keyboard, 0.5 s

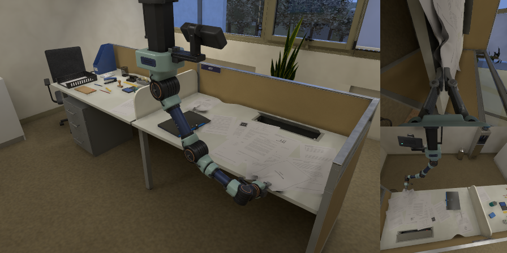R 378 928 1027, 69 34 64, 25 -94 23, 1. Base. Camera 1703, -1 49 87, 100 2 0

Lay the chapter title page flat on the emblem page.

> d7 r45 w7 x1
